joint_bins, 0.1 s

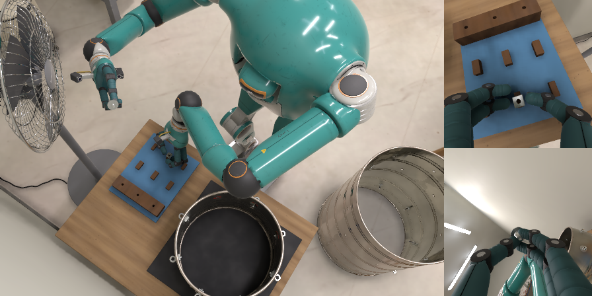R joints 33 42 3 113 141 -42 90, 493 -148 348, 31 86 41, 41 26 -87, 0, tips 0 -4 145, 12 8 147, -12 3 145. L joints 104 19 -96 103 -129 85 18, 436 -61 10, 47 6 -88, -10 -99 -12, 21, tips 0 20 130, 12 -18 130, -12 -19 130. Torso joints 421. Base. Camera 644 344 1253, -27 -24 -93, -74 68 4

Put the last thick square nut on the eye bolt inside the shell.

128 128 128 128 128 128 128 0 128 128 128 128 128 128 128 128 128 129 125 122 131 117 134 136 43 128 128 128 128 128 128 128 128 128 128 128 128 128
